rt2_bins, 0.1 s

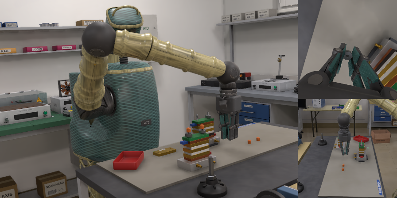R 664 38 68, -1 0 -100, -99 -11 0, 18. Camera 1482 -972 410, -78 61 -15, 62 78 -6

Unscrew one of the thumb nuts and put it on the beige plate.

0 129 128 119 128 128 119 254
